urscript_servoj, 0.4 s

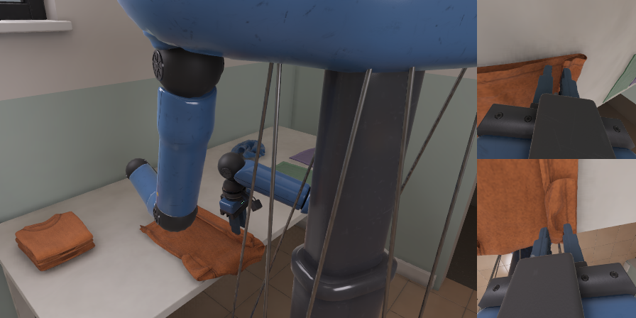R joints -50 -1 107 -11 -110 16, 323 14 866, 9 -16 -98, 50 -84 19, 23. L joints 8 12 79 34 -82 15, 556 162 835, 24 -52 -82, 35 -74 57, 15. Torso joints 732. Base. Camera -504 365 1484, 85 -35 -40, -38 -93 2
servoj([-0.8752, -0.0163, 1.8687, -0.1863, -1.9131, 0.2816]) # right
rq_move(194) # right
servoj([0.1460, 0.2056, 1.3864, 0.5893, -1.4304, 0.2549]) # left
rq_move(213) # left
set_torso([0.732])
set_base([0.000, 0.000, 0.0000])

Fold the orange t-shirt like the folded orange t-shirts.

servoj([-0.7517, -0.0319, 1.9175, -0.0593, -1.9034, 0.2451]) # right
servoj([0.1741, 0.1741, 1.4998, 0.5493, -1.5234, 0.2791]) # left
rq_move(202) # left
set_base([0.000, 0.000, 0.0001])
